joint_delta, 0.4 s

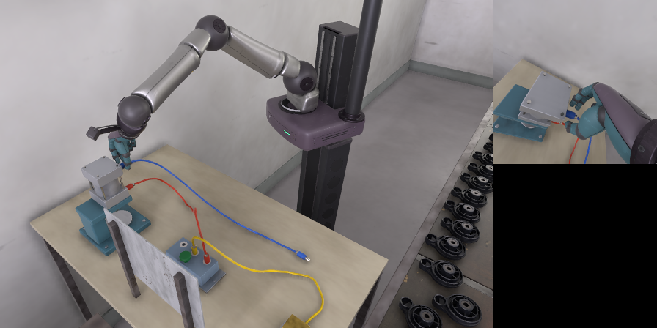R joints 8 59 45 62 105 -86 -65, 692 37 238, 4 1 -100, 25 -97 0, 31, tips 15 24 124, 24 69 125, 7 70 125, -10 41 66, -21 39 60. Torso joints 766. Base. Camera 736 955 861, -35 -72 -60, -90 45 -1

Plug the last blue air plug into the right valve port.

R504470507512535451549499t500500500i500501500m500500500r500500500l500500499 B500500500
